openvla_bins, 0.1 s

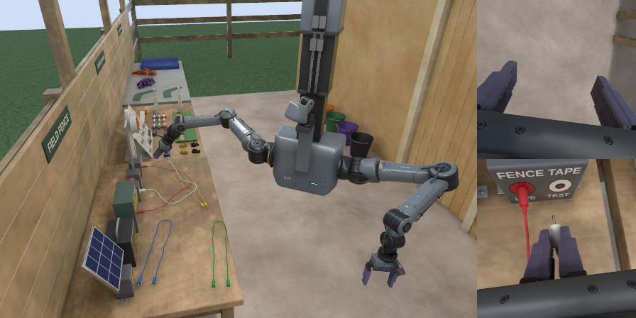R -515 -20 2098, -61 67 42, -22 -65 73, 12. L 560 495 1351, -11 91 40, -99 -10 -4, 94. Base. Camera 1127, 0 -87 -50

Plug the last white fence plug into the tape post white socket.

118 133 134 128 128 128 0 128 128 128 128 128 128 255 128 128 128
